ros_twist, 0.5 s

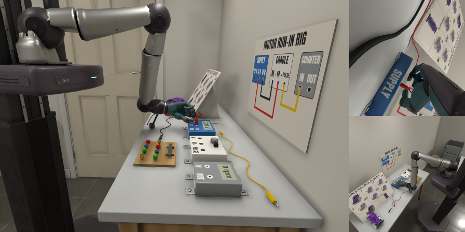R 480 327 62, 92 -32 -22, 32 95 -3, 14, tips 17 27 107, 17 68 108, 6 43 69, -10 41 61, -22 40 55. Base. Camera 628 -470 315, -29 92 -28, 95 30 1

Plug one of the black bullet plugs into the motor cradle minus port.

twist: {linear: {x: -0.094, y: -0.026, z: 0.025}, angular: {x: -0.54, y: 0.58, z: 0.78}}
gripper: {position: 0.012}
thumb: {thumb_x: 0.000, thumb_y: 0.000, thumb_z: 0.000}
index: {index_x: 0.000, index_y: 0.000, index_z: 0.000}
middle: {middle_x: 0.000, middle_y: 0.000, middle_z: 0.004}
ring: {ring_x: 0.000, ring_y: 0.003, ring_z: 0.008}
little: {little_x: 0.001, little_y: 0.001, little_z: 0.004}
cmd_vel: {linear: {x: 0.000, y: 0.000}, angular: {z: 0.000}}
